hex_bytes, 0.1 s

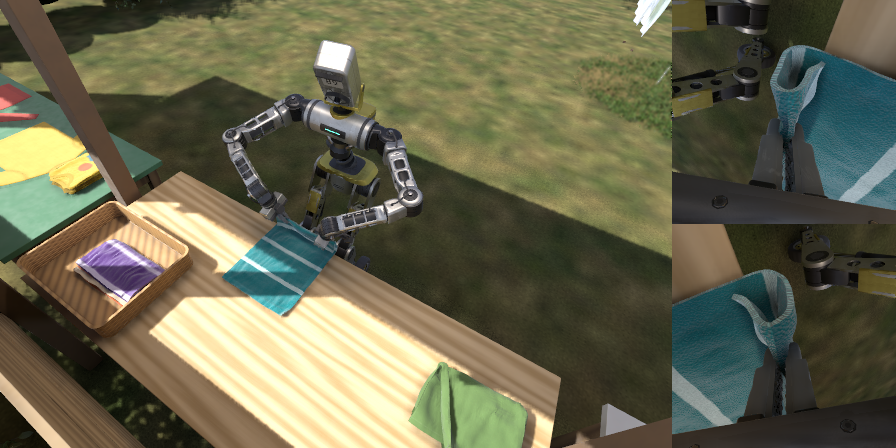R -152 1074 952, 46 89 8, 50 -33 80, 5. L 11 1075 850, -9 90 43, -50 33 -80, 5. Base. Camera 1936, 4 75 66, 100 -6 0

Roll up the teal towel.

8017CE80374F800840F377FF8398028B27FE7C9F4C800800800
